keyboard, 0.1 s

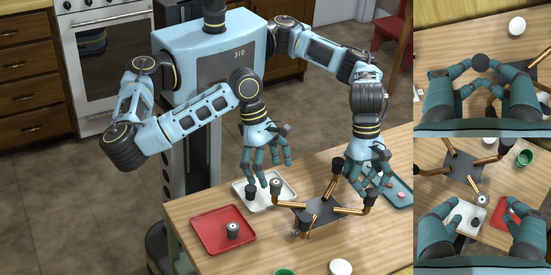R 143 799 897, 28 93 -25, -66 0 -75, 79, tips 19 -47 131, 19 48 131, -19 47 131, -19 -47 131. L 367 827 865, 10 95 -29, -97 2 -25, 25, tips 19 18 130, 19 -23 131, -19 -5 127, -19 5 127. Base. Camera 957, 0 62 79, 100 1 0

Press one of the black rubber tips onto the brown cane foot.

L> x15 thumb 0 2 1 index 0 -2 2 middle 0 -3 2 ring 0 3 2
